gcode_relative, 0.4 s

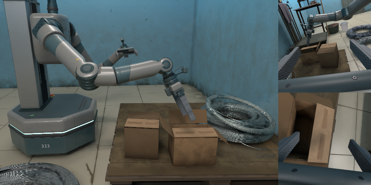R 770 -565 383, 43 -23 -87, -5 -97 23, 128. L 516 108 585, 5 -100 -9, -99 -4 -11, 128. Camera 455 -1465 772, 9 95 -29, 100 -9 0

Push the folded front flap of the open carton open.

T1 G91 G1 X0.8 Y-0.5 Z-1.8 A-0.2 B0.3 C-0.2 S128.0
